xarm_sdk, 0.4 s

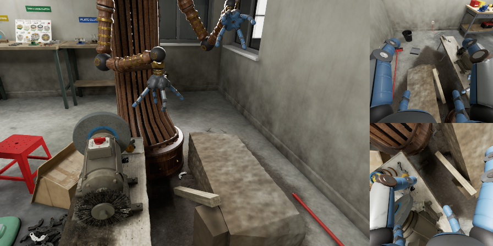R 461 -184 758, 0 0 -100, 98 -22 0, 106, tips 0 -63 179, 146 0 157, 0 63 179, -145 0 158. L 644 192 1145, 66 -56 -50, -13 -74 66, 195, tips 0 110 179, 110 0 179, 0 -110 179, -110 0 179. Base. Camera 1532 -857 1257, -70 57 -44, 62 78 3
right.set_servo_cartesian([461.1, -183.8, 758.1, -179.9, 0.0, 77.6])
right.set_gripper_position(462)
right.move_thumb(0.0, -63.0, 179.3)
right.move_index(145.7, 0.0, 157.4)
right.move_middle(-0.1, 62.9, 179.3)
right.move_ring(-145.2, 0.1, 158.4)
left.set_servo_cartesian([644.0, 192.4, 1144.7, 127.2, -34.2, 26.7])
left.set_gripper_position(850)
left.move_thumb(0.0, 109.7, 178.9)
left.move_index(109.8, 0.0, 178.8)
left.move_middle(0.0, -109.8, 178.8)
left.move_ring(-109.8, 0.0, 178.8)
base.move(0.0, 0.0, 0.0)

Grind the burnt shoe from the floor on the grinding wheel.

right.set_servo_cartesian([459.7, -180.2, 759.2, -180.1, 0.2, 77.6])
right.set_gripper_position(460)
right.move_thumb(0.0, -62.7, 179.3)
right.move_index(145.0, 0.0, 158.1)
right.move_middle(-0.1, 62.5, 179.2)
right.move_ring(-146.0, 0.1, 157.9)
left.set_servo_cartesian([641.5, 197.7, 1144.5, 126.8, -34.2, 26.9])
base.move(-59.5, 49.8, -0.2)
